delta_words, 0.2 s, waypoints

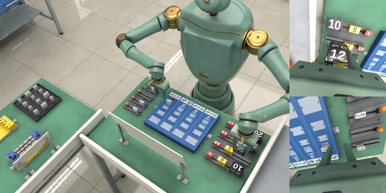R -62 1246 1053, 1 100 0, -79 0 62, 39. L 304 1205 663, 0 100 1, -79 0 62, 56. Base. Camera 1333, -9 76 64, 99 12 0

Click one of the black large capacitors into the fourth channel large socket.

R left 100 down 19 away 61 tipaway 0 close 13 L left 97 up 3 away 60 tipaway 0 close 10 B500500500
